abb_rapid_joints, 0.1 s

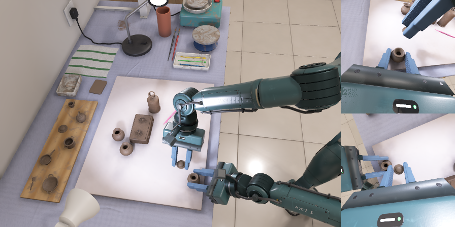R joints 114 -7 130 82 84 66 72, 564 -366 82, 33 26 -91, 62 -79 0, 28. L joints 77 -23 -108 40 71 -13 -157, 547 -319 31, 44 -75 -49, -87 -50 -1, 38. Torso joints 267. Camera 777 -41 854, -31 -51 -80, -82 58 -6
T_ROB_R: MoveAbsJ [114.4,-7.3,130.3,82.2,83.8,65.8,72.4], vmax, fine, tool0;
T_ROB_R: g_MoveTo 28.1;
T_ROB_L: MoveAbsJ [76.9,-23.4,-108.3,40.1,70.8,-13.1,-157.1], vmax, fine, tool0;
T_ROB_L: g_MoveTo 37.9;
Set_torso [266.6];

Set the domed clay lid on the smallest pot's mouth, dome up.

T_ROB_R: MoveAbsJ [116.8,-10.5,131.7,88.2,83.4,67.5,65.2], vmax, fine, tool0;
T_ROB_R: g_MoveTo 27.3;
T_ROB_L: MoveAbsJ [76.9,-23.5,-108.3,40.0,71.2,-13.2,-157.6], vmax, fine, tool0;
T_ROB_L: g_MoveTo 36.5;
